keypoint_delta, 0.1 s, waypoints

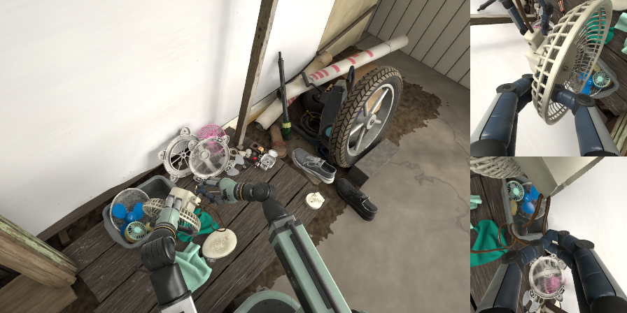R -43 930 488, -82 50 28, -29 -78 55, 0, tips 0 -6 145, 12 4 146, -12 3 146. L -125 831 375, -3 65 76, -30 72 -63, 0, tips 0 -1 141, 12 -12 147, -12 -15 147. Camera 1340, 7 82 56, 100 -8 0

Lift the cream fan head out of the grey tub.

R498497500499497506499496504t500534475i500472482m500471482 L500498500499500500499500500t500477483i500527485m500524487
